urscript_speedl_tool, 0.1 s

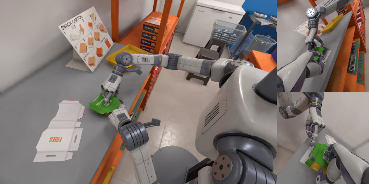R -77 551 446, -8 98 -19, -41 -21 -89, 30, tips 16 16 107, 16 78 107, 6 44 74, -10 40 66, -21 39 60. L -18 557 324, -10 97 22, 42 24 -88, 0, tips 33 -78 95, 29 -105 123, 6 -41 64, -10 -37 59, -22 -37 54. Base. Camera 579, 8 72 68, 99 -11 0

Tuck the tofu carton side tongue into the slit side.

speedl(in_tool([0.000, 0.000, 0.000, 0.00, 0.00, 0.00]), a=5) # right
rq_move(177) # right
set_thumb([0.000, 0.000, 0.000]) # right
set_index([0.000, 0.000, 0.000]) # right
set_middle([0.000, 0.000, 0.000]) # right
set_ring([0.000, 0.000, 0.000]) # right
set_little([0.000, 0.000, 0.000]) # right
speedl(in_tool([-0.086, 0.034, -0.046, -0.01, 0.01, -0.13]), a=5) # left
rq_move(255) # left
set_thumb([0.000, 0.000, 0.000]) # left
set_index([0.000, 0.000, 0.000]) # left
set_middle([0.000, 0.000, 0.000]) # left
set_ring([0.000, 0.000, 0.000]) # left
set_little([0.000, 0.000, 0.000]) # left
set_base([0.000, 0.000, 0.00])
